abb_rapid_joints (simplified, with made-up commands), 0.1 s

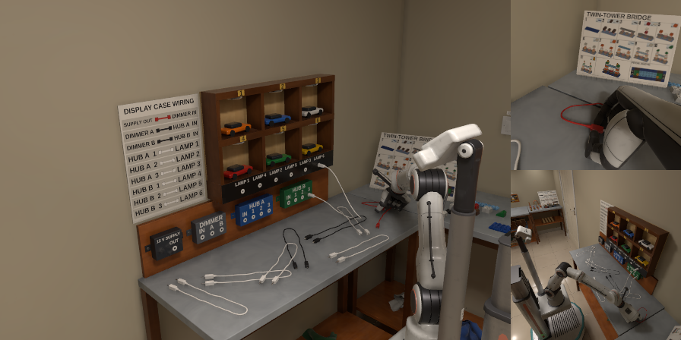R joints 48 23 89 -5 25 36, 607 -532 -1, 49 8 -87, 16 -99 -1, 5, tips 25 47 155, 26 82 157, 9 64 88, -15 61 79, -31 60 72. Torso joints 290. Base. Camera -475 1135 835, 72 -62 -31, -66 -75 -4
MoveAbsJ [48.0,23.3,89.4,-4.9,24.5,36.0], v10, fine, tool0;
g_MoveTo 4.8;
Set_thumb [24.8,46.8,154.8];
Set_index [25.8,81.9,156.9];
Set_middle [9.1,63.8,88.3];
Set_ring [-14.6,61.2,79.4];
Set_little [-31.3,59.5,72.2];
Set_torso [289.9];
Set_base [0.0,0.0,0.0];

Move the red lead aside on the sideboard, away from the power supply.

g_MoveTo 9.6;
Set_thumb [24.9,43.5,155.1];
Set_index [25.0,85.2,157.1];
Set_middle [9.1,63.9,88.8];
Set_ring [-15.0,61.5,79.3];
Set_little [-30.3,58.8,73.1];
